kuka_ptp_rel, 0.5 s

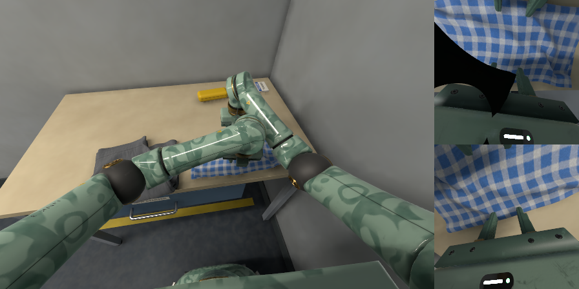R joints 57 3 -30 68 151 140 -22, 579 -118 835, 0 0 -100, 5 100 0, 42. L joints 64 -7 -75 81 75 -117 109, 466 -113 835, 29 -4 -96, -14 -99 0, 42. Torso joints 289. Base. Head -6 52. Camera 161 -8 1318, 62 -6 -79, -10 -100 0

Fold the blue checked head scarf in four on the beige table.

R: PTP_REL {A1 -0.49, A2 -0.02, A3 -0.13, A4 -0.13, A5 0.65, A6 -1.11, A7 0.82}
L: PTP_REL {A1 -0.30, A2 -0.27, A3 -0.28, A4 -0.65, A5 -0.73, A6 0.79, A7 -0.46}
